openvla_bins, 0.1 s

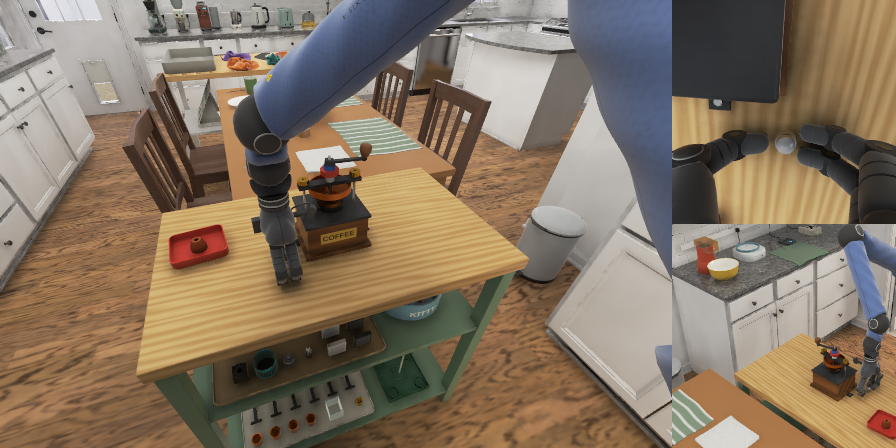R -120 102 717, 0 79 61, 34 57 -74, 34, tips 0 -29 158, 15 27 160, -15 27 160. Base. Head -3 38. Camera 526, 0 -79 -62

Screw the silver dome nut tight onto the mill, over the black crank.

128 128 128 128 128 128 51 128 131 128 128 125 128 128 125 128 128 128 128 128 128
